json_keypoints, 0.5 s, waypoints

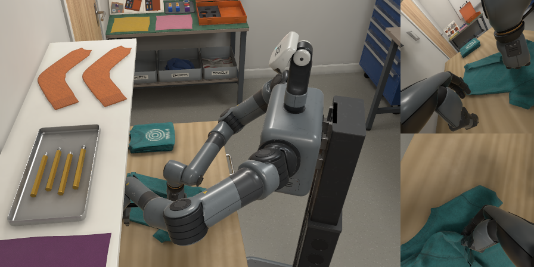R 413 30 46, 0 -65 -76, 9 76 -64, 0, tips 16 39 124, 24 51 125, 6 49 125, -13 48 121. L 563 217 145, 0 0 -100, -46 89 0, 47, tips 17 -15 124, 26 -78 124, 6 -79 125, -15 -78 121. Base. Camera 49 1025 1273, 22 -74 -64, -96 -27 -2
{"right": {"points": [413.3, 107.8, 137.5, 412.0, 22.7, 52.3, 413.8, 38.0, 39.4], "thumb": [15.6, 38.7, 124.1], "index": [23.8, 50.6, 125.0], "middle": [5.6, 49.0, 124.9], "ring": [-12.6, 47.5, 120.8]}, "left": {"points": [563.5, 217.0, 265.4, 547.3, 246.9, 145.5, 578.5, 187.5, 145.2], "thumb": [17.2, -15.0, 123.6], "index": [26.4, -78.4, 124.4], "middle": [5.6, -78.8, 124.7], "ring": [-15.4, -78.2, 121.3]}, "base": [0.0, 0.0, 0.000]}

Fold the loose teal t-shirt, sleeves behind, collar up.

{"right": {"points": [413.0, 121.8, 129.5, 412.0, 34.5, 46.6, 413.7, 49.4, 33.3], "thumb": [22.3, 78.4, 101.8], "index": [21.8, 25.4, 111.8], "middle": [5.6, 36.3, 117.7], "ring": [-13.1, 47.9, 120.4]}, "left": {"points": [563.5, 217.3, 265.3, 547.4, 247.1, 145.4, 578.5, 187.8, 145.2], "thumb": [17.1, -14.9, 123.6], "index": [26.1, -78.9, 124.0], "middle": [5.6, -79.5, 124.5], "ring": [-15.2, -77.9, 121.4]}, "base": [0.2, 0.0, 0.000]}
